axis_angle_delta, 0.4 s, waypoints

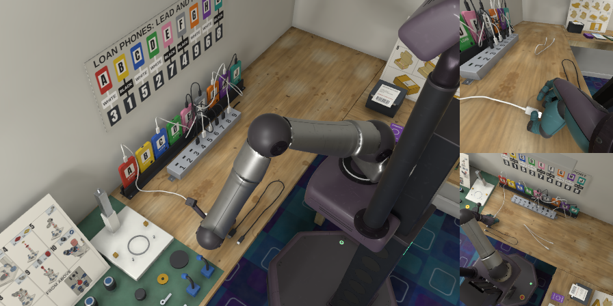R 362 330 9, 52 -1 -85, -1 -100 0, 14, tips 17 26 106, 17 68 108, 6 43 74, -10 40 66, -21 39 59. Base. Camera -175 811 1168, 45 -47 -76, -72 -69 0

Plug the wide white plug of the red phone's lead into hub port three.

position: 0.0 0.8 4.1; gripper: 1.5; thumb: 0.0 0.0 0.0; index: 0.0 0.0 0.0; middle: 0.0 0.0 0.0; ring: 0.0 0.0 0.0; little: 0.0 0.0 0.0
